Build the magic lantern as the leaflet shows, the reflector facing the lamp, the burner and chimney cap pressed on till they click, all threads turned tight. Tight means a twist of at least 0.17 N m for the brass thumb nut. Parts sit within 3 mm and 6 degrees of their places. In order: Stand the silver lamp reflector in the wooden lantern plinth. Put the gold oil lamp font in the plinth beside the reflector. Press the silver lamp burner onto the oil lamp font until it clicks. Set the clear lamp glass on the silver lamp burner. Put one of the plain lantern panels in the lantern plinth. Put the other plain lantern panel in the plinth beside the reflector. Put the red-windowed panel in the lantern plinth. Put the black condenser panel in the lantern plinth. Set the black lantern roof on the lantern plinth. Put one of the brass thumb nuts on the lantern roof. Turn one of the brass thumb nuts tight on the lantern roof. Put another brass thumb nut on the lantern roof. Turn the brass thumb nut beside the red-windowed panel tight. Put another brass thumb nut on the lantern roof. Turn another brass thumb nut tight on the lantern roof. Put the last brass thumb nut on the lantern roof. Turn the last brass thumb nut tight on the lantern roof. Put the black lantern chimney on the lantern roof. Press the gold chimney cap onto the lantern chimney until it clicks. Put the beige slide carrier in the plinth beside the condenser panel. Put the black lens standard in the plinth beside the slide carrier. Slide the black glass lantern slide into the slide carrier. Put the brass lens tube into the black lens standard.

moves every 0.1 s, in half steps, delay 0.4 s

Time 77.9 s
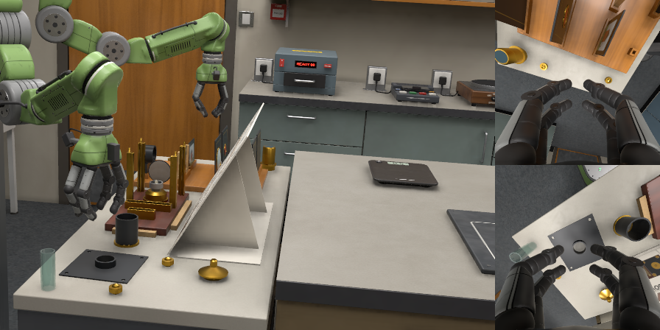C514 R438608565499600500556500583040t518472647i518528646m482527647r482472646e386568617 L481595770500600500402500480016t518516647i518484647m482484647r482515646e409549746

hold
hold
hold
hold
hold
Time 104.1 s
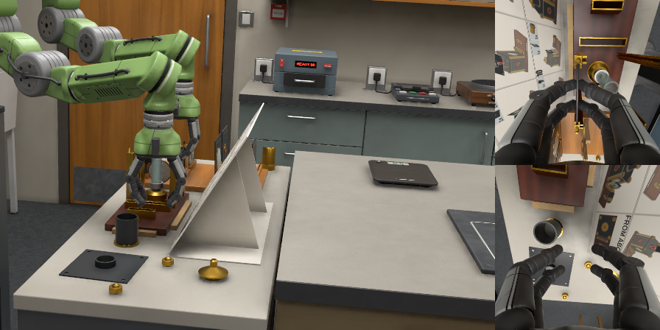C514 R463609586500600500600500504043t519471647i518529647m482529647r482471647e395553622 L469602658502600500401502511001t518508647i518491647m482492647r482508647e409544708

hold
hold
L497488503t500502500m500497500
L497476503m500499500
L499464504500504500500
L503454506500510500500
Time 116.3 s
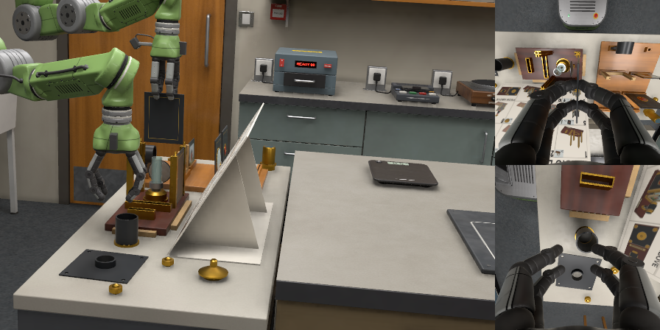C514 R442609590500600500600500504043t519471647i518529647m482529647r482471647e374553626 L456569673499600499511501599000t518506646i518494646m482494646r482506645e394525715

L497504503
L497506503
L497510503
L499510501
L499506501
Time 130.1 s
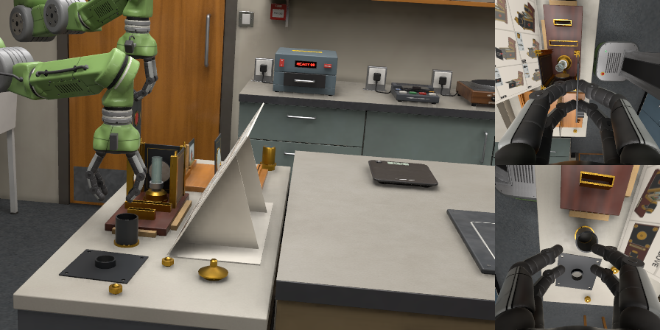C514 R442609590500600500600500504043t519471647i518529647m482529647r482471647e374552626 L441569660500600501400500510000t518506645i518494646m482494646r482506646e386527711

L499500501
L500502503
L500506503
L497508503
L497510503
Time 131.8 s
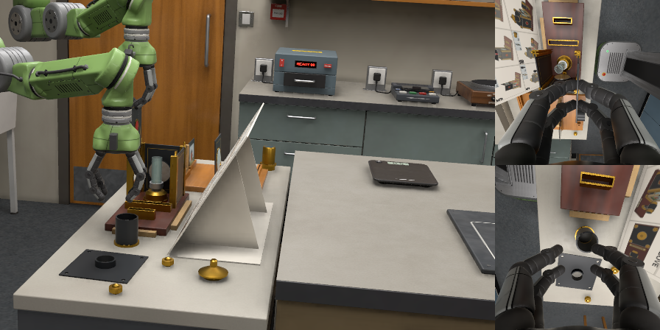C514 R442609590500600500600500504043t519471647i518529647m482529647r482471647e374552626 L441574661501600501400501510000t518506645i518494646m482494646r482506646e385530711

L497562503
L497560503
L499554501
L499546501
L499534501
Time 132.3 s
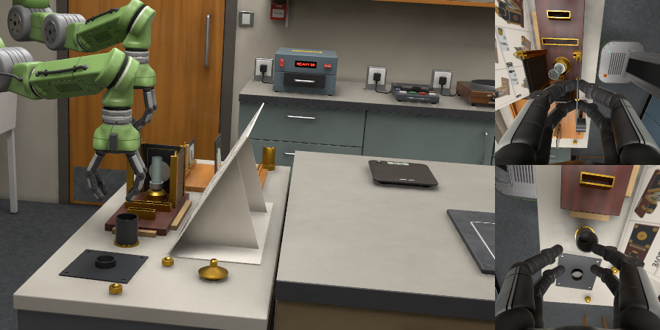C514 R442609590500600500600500504043t519471647i518529647m482529647r482471647e374552626 L441590661500600502400500510000t518506645i518494646m482494646r482506646e385539712

L497524503
L499514501
L499506501
hold
hold
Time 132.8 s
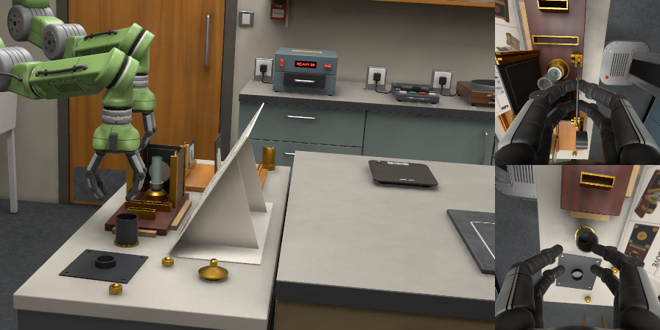C514 R442609590500600500600500504043t519471647i518529647m482529647r482471647e374552626 L441601661501600501400501510000t518506645i518494646m482494646r482506646e384544713

Lt500486493i500523487m500523488r500476487
Lt500499500i500501500m500501500r500499500
Lt500501500i500499500m500499500r500501500
Lt500501499m500499499r500501499
Lt500501499i500499499m500499499r500501499
Lt500502499i500498499m500498499r500502499
Lt500507501i500493500m500493500r500508500
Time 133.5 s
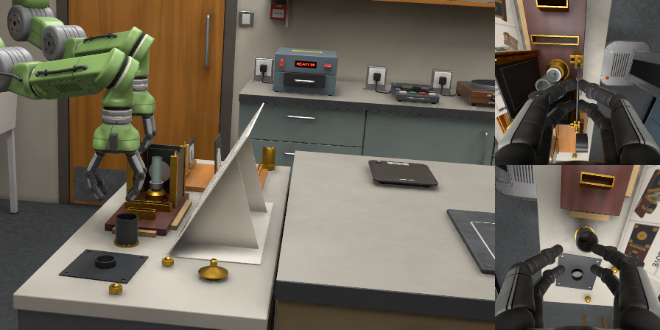C514 R442609590500600500600500504043t519471647i518529647m482529647r482471647e374552626 L441602661501600501400501510001t518508646i518492647m482491647r482508647e384544713

Lt500507501
Lt500504501r500505500
hold
L499498504
hold
hold
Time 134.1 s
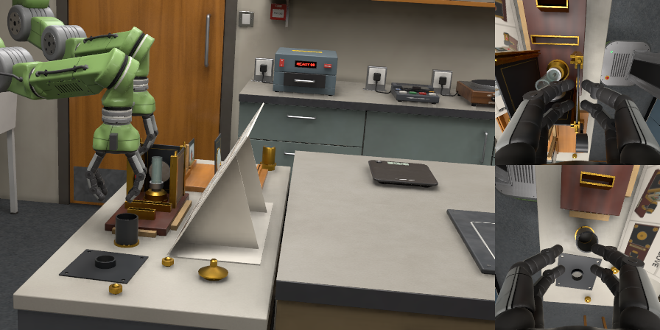C514 R442609590500600500600500504043t519471647i518529647m482529647r482471647e374552626 L441602661501600501400501510014t518515646i518485646m482485646r482515646e384544713

hold
L497486503t500501500i500499500m500499500r500501500
L499472504500502500500i500501500m500501500r500500501
L503458506500508500500i500500501m500500501
L507446513500516500500
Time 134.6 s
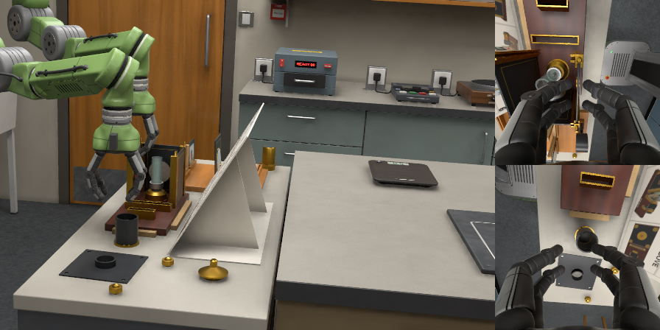C514 R442609590500600500600500504043t519471647i518529647m482529647r482471647e374552626 L441602661501600501400501510015t518515646i518484646m482484646r482516646e384545713

L523442528500536500500
L541448544501556501500
L548458551501570501500i500500499
L548472551501580501500m500500499
L544484544500584500500
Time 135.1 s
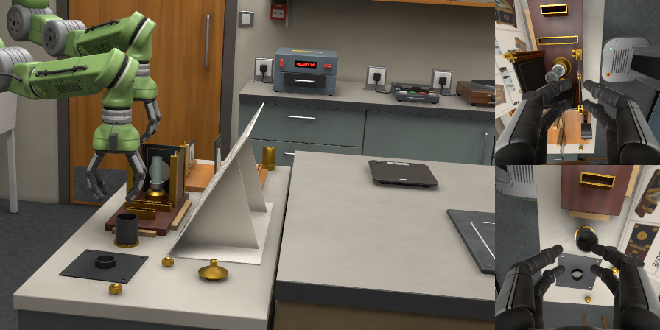C514 R442609590500600500600500504043t519471647i518529647m482529647r482471647e374552626 L443590664502600501403501525016t518516646i518484647m482484647r482516647e385540714

L538490538500584500500
L534496537501584499500
L532500535501584499500
L530504533501584499500
L530506530501584499500
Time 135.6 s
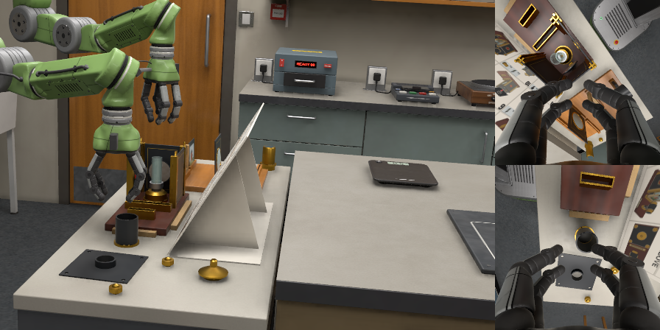C514 R442609590500600500600500504043t519471647i518529647m482529647r482471647e374552626 L456583676501600500446500584016t518516646i518484646m482484646r482516647e392539716

L528508531501586499500
L528510531501586499500
L531512531501584499500
L532512533501584499500
L534514534501586499500
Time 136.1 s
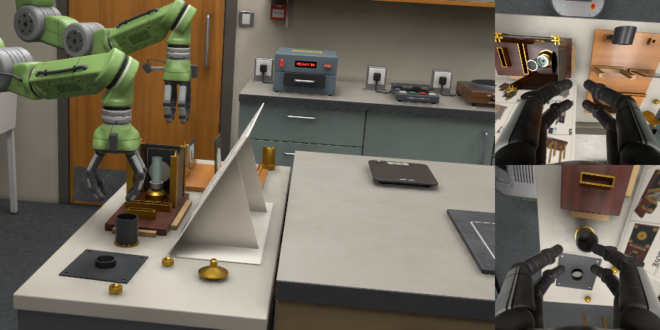C514 R442609590500600500600500504043t519471647i518529647m482529647r482471647e374552626 L465585684501600500524500597016t518516646i518484646m482484646r482516647e398543718

L537516537501584499500
L542516543501584499500
L548516551501582499500
L552512555500570497500
L551508554500556497500
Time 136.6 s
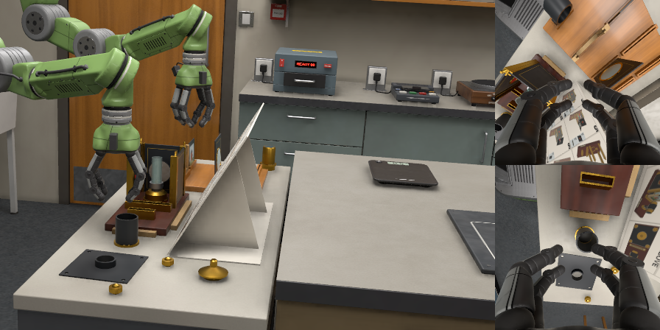C514 R442609590500600500600500504043t519471647i518529647m482529647r482471647e374552627 L475589693501600500587499549016t518516646i518484646m482484646r482516647e405546720

L538504541500536497500
L523500526500520497500
L508498514
hold
hold
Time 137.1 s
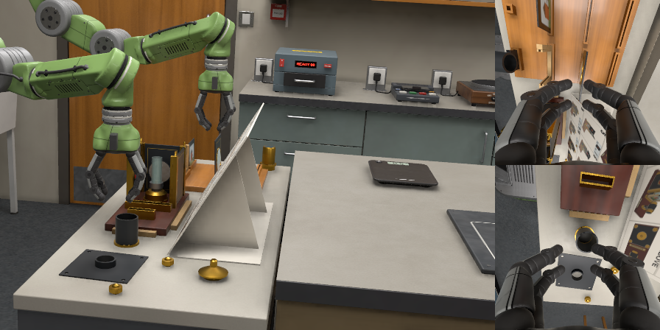C514 R442609590500600500600500504043t519471647i518529647m482529647r482471647e374552627 L489593706501600499600499493016t518516646i518484646m482484646r482516647e414545725

hold
hold
hold
L496508501501502499500
L493518501500502497500
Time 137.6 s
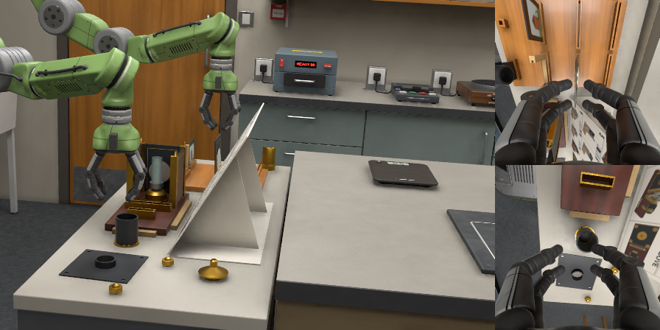C514 R442609590500600500600500504043t519471647i518529647m482529647r482471647e374552627 L490593708502600499599498489016t518516646i518484646m482484646r482516647e415545726

L493530501499500496500
L494538503
L494534503500500497500
L497522503
L499510501
hold
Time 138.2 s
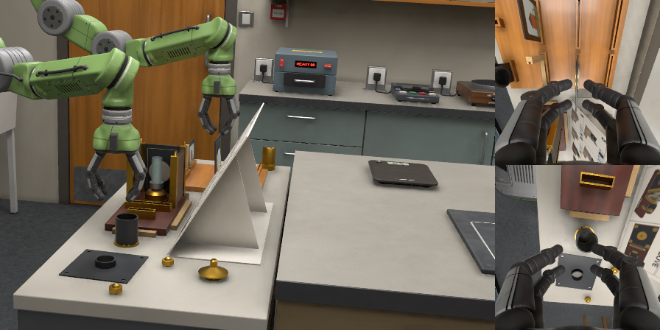C514 R442609590500600500600500504043t519471647i518529647m482529647r482471647e374552627 L490598708504600499599496488016t518516646i518484646m482484646r482516647e413548726

hold
Lt500498500i500502500m500502500r500496499
Lt500496500i500504500m500504500r500494499
hold
Lt500496500i500504500m500504500r500495500
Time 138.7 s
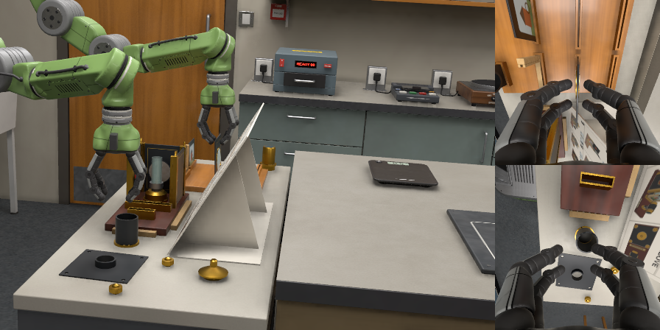C514 R442609590500600500600500504043t519471647i518529647m482529647r482471647e374552627 L490603708505600500599495488016t518516646i518484646m482484646r482516647e412550726

Lt500496500i500504500m500504500r500496500
Lt500496500i500504500m500504500r500496500
Lt500496500i500504500m500504500r500495500
Lt500496500i500505500m500504500r500499500
Lt500496500i500499500m500499500r500500499
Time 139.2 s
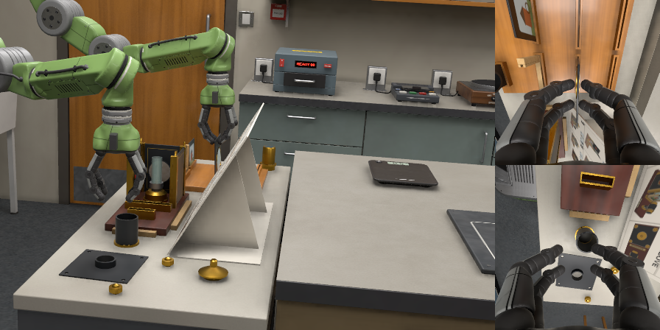C514 R442609590500600500600500504043t519471647i518529647m482529647r482471647e374552627 L490603708505600500599495488005t518511646i518489646m482489646r482509647e412550726

Lt500490495i500516492m500516492r500483491
Lt500479487i500532479m500532480r500467479
Lt500472480i500542467m500542468r500459468
Lt500473481i500541469m500541469r500460470
Lt500474482r500461470
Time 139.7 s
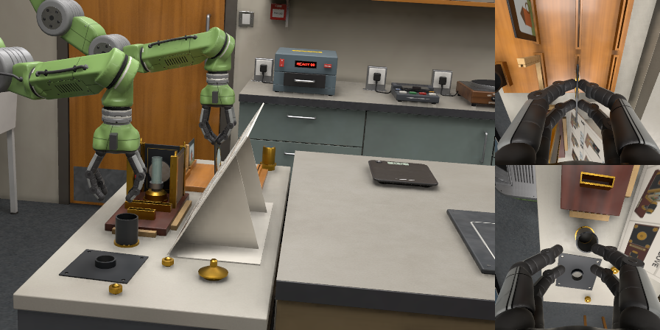C514 R442609590500600500600500504043t519471647i518529647m482529647r482471647e374552627 L490602708505600500599495488000t518506646i518491647m482491646r482506646e412550726

hold
hold
L497496500
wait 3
L496488501
L496478501
L497466500
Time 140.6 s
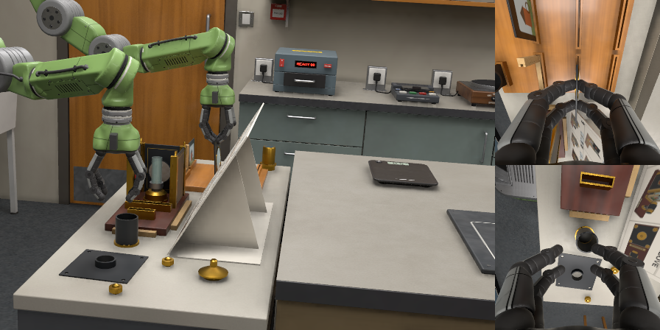C514 R442609590500600500600500504043t519471647i518529647m482529647r482471647e374552627 L490602708505600500599495488000t518505645i518492646m482493646r482505645e412550726

L494456500
L489440491499494501500
L480428480499486501500
L469420460499476501500
L456416442500464503500
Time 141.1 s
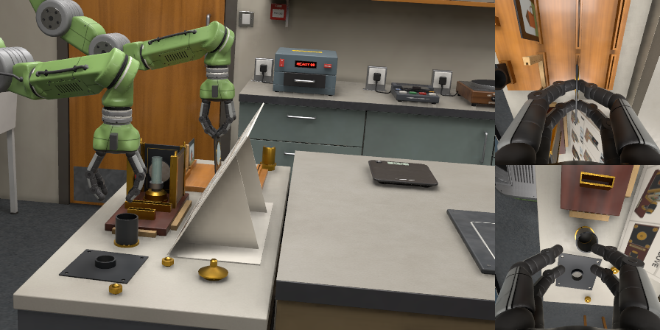C514 R442609590500600500600500504043t519471647i518529647m482529647r482471647e374552627 L489596708505600500599495488000t518505645i518492646m482493646r482505645e412548726

L449416429499450504500
L444424423499438504500
L439434422497428506500r500462471
L439444422496422504500
L439456422497420503500
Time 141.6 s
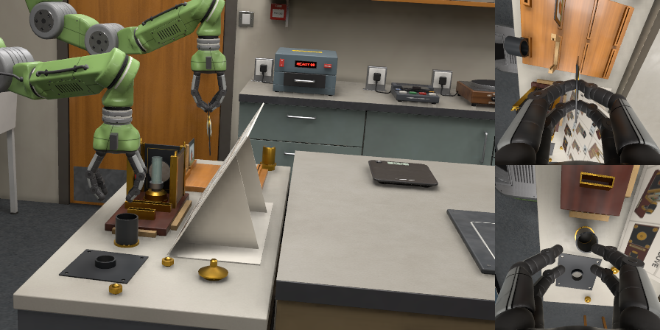C514 R442609590500600500600500504043t519471647i518529647m482529647r482471647e374552627 L480575695505600500598495517000t518505645i518492646m482493646r482505645e409539720

L437464419499420504500
L430474412497422506500
L428484408499428504500
L428498408500442503500
L434508411499454501500
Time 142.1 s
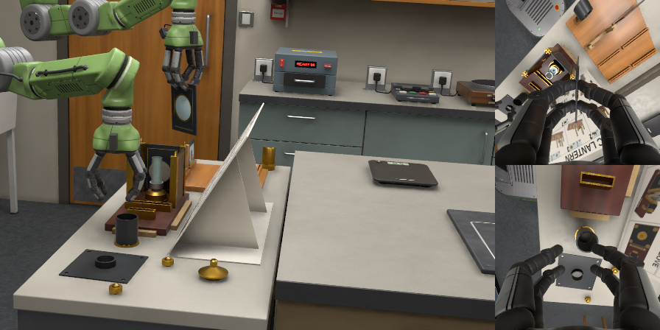C514 R442609590500600500600500504043t519471647i518529647m482529647r482471647e374552626 L464561673503600500563498578000t518505645i518492646m482493646r482505645e400523711

L444516426499468501500
Re501498499 L456520442499480501500e489510472
L472520463497488500500
L484514482497494500500
L492506494
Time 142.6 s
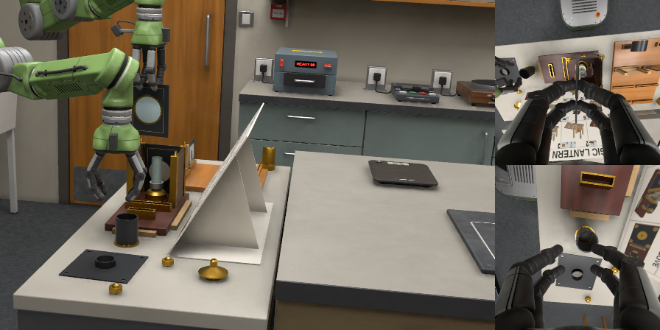C514 R442609590500600500600500504043t519471647i518529647m482529647r482471647e374552627 L445562647500600501515499599000t518505645i518492646m482493646r482505645e393517701

hold
hold
hold
L508498506
L521498510497500500500i500541469m500541468r500462472
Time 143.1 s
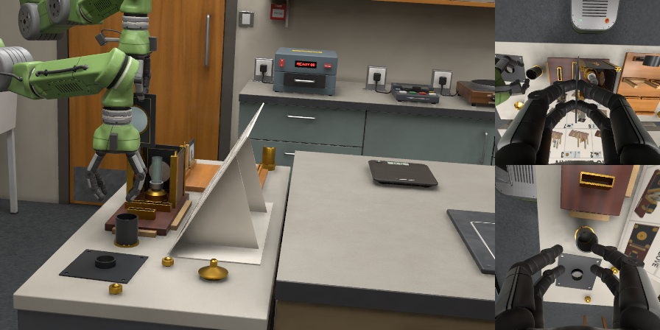C514 R442609590500600500600500504043t519471647i518529647m482529647r482471647e374552627 L442565642500600500510500599000t518505645i518493646m482493646r482505645e392519698

L535496516496500501500
L544498518
L537504514497502500500
L521512510
L506516506499500499500
L499514501
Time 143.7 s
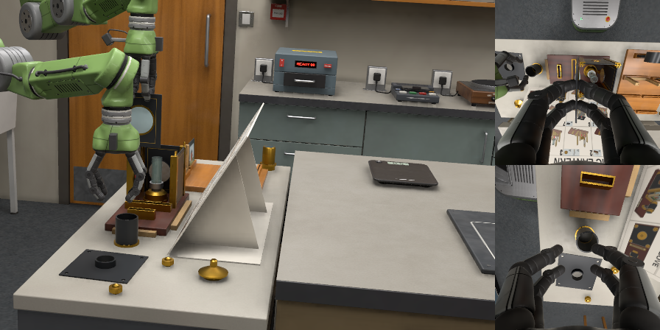C514 R442609590500600500600500504043t519471647i518529647m482529647r482471647e374552627 L448565644499600499511501599000t518505645i518493646m482493646r482505645e396519699

hold
L497500503
hold
hold
hold
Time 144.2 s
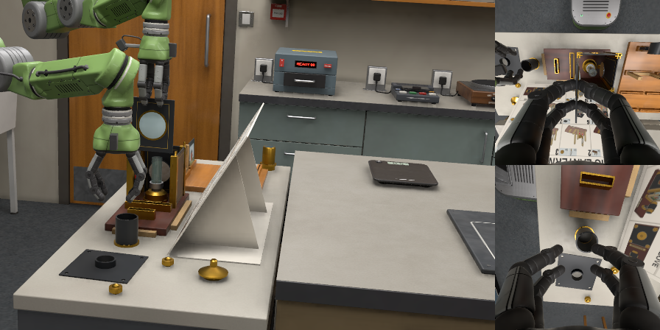C514 R442609590500600500600500504043t519471647i518529647m482529647r482471647e374552627 L453569645499600498511502599000t518505645i518493646m482493646r482505645e398521699

hold
L497500503
L497504503
L497506503
L497508503
L497508503r500462473
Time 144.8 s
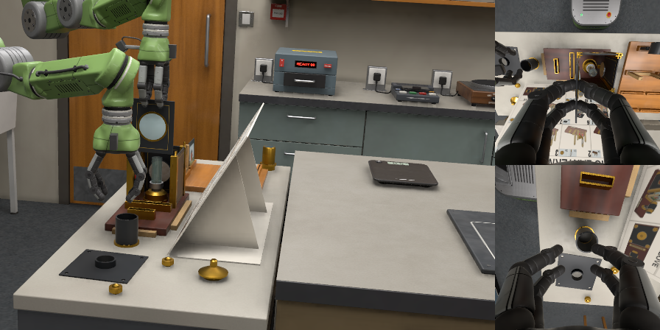C514 R442609590500600500600500504043t519471647i518529647m482529647r482471647e374552627 L453569645500600498511502599000t518505645i518493646m482493646r482505645e398521699

L497506503
L497502503
L497500503
hold
hold
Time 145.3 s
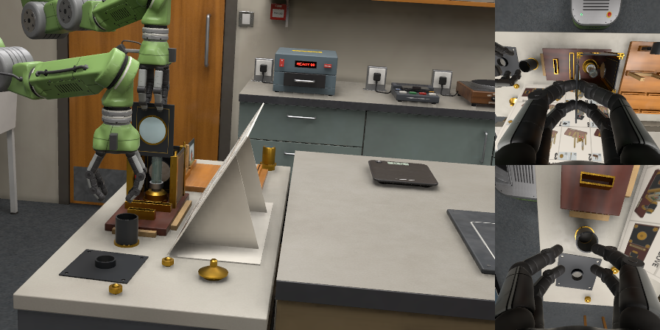C514 R442609590500600500600500504043t519471647i518529647m482529647r482471647e374552627 L453572645500600498511502599000t518505645i518493646m482493646r482505645e398523699

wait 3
L499500504
hold
L497498503
hold
hold
L497508503
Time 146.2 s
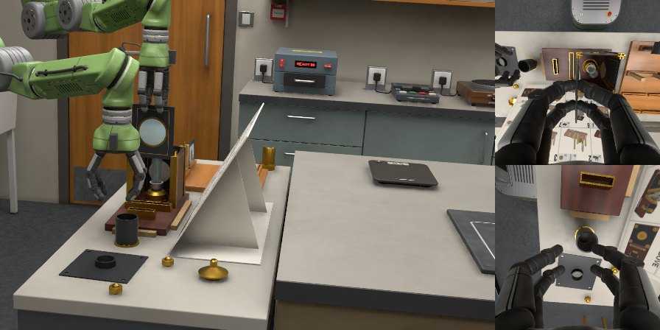C514 R442609590500600500600500504043t519471647i518529647m482529647r482471647e374552627 L453572645500600498511502599000t518505645i518493646m482493646r482505645e398523699

L497520503
L497538503
L497552503
L496560504
L497560503
L497560503
L497558503
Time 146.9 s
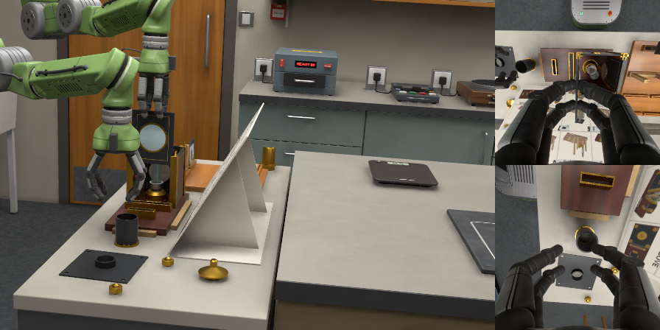C514 R442609590500600500600500504043t519471647i518529647m482529647r482471647e374552627 L453579645499600498511502599000t518505645i518493646m482493646r482505645e397528700

L497552503
L497542503
L497528503
L497518503m500541467r500463474
L497508503
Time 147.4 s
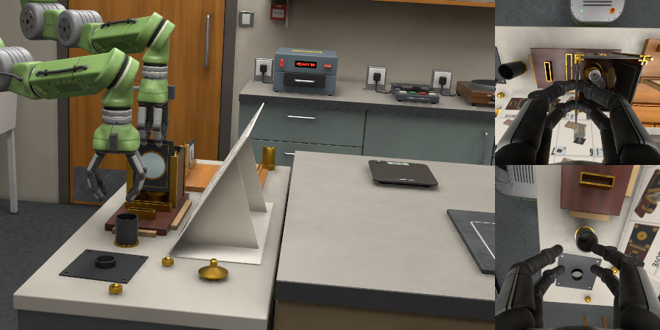C514 R442609590500600500600500504043t519471647i518529647m482529647r482471647e374552627 L453596646499600498511502599000t518505645i518493646m482493646r482505645e397535700

hold
hold
L497498503t500480487i500533478m500533477r500470482
Lt500493496i500513494m500513494r500489495
Lt500501500i500499500m500499500r500500501
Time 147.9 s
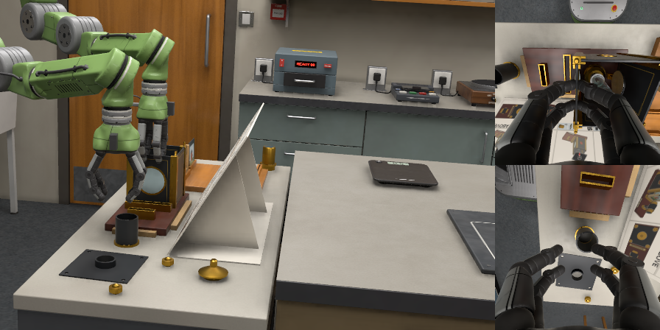C514 R442609590500600500600500504043t519471647i518529647m482529647r482471647e374552627 L453602646500600498511502599000t518505645i518493646m482493645r482505645e397537700

Lt500501500r500501500
Lt500501500i500499500m500499500r500501500
Lt500502500i500499500m500499500r500501499
Lt500505500i500495500m500495500r500506500
Lt500506501i500494500m500494500r500508500
Li500496500m500496500r500506500
R497498500500498500500 L499494501t500504500i500498500m500497500r500504500
R496496490500494500500 L499484501t500503500i500499500
R496498476500486500500 L497474503t500501500i500501500m500500501r500500501
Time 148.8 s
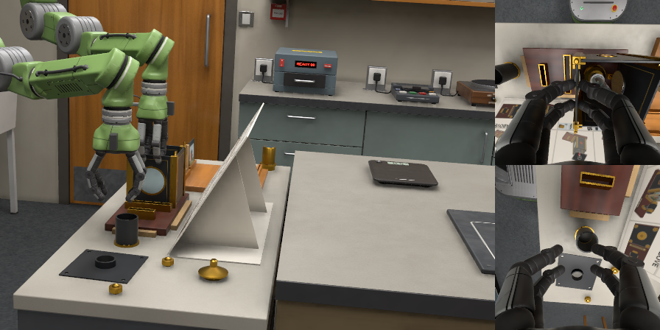C514 R442609590500600500600500504043t519471647i518529647m482529647r482471647e374552627 L453602646500600498511502599007t518511646i518487646m482488646r482511646e397537700

R496506462500470500500 L497468506i500501500m500501500
R499512453499452499500 L499468513500498500500m500501500r500499500
R500516452499438499500 L500472528500494500500
R502520456500428500500 L500478554500490500500e491508531
R502520462499422499500 L503480582501486501500e487518544
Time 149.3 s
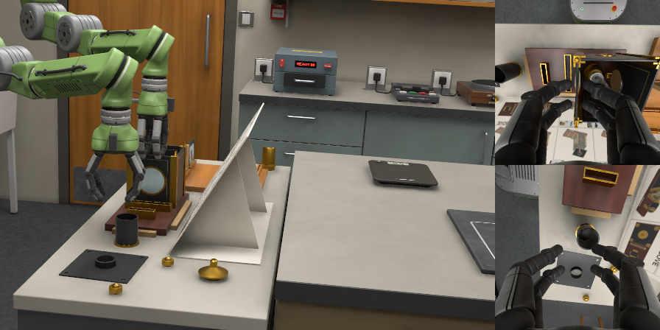C514 R442609586500600501599500512043t519471647i518529647m482529647r482471647e375551624 L453598646500600498511502599015t518515646i518485646m482484647r482516647e397536701

R500520466497420500500e506496489 L503486605501478501500e483516557
R499524465497422500500 L503496619501468501500
R499526462499426499500 L501504626501458501500
R499530459499436499500 L501512626503448503500
R496532462499452499500 L501520626503438503500
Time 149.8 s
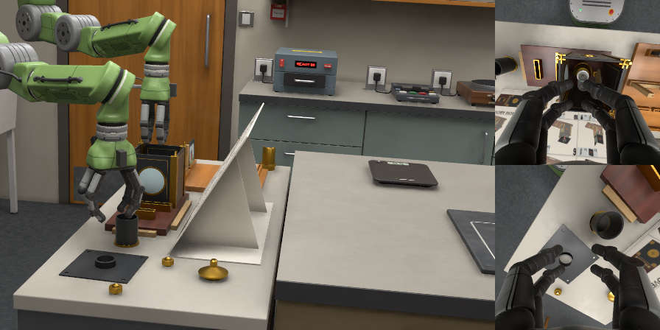C514 R442615573500600501571499570043t519471647i518529647m482529647r482471647e379549617 L454592660500600497502502600014t518515646i518485646m482485647r482515647e392538711

R494526472499470499500 L503526624503432503500
R493518484499486499500 L503530624504428501500
R496506496 L501532626503428500500
R497500503499498499500 L500532624503432500500
L501530623503440500500
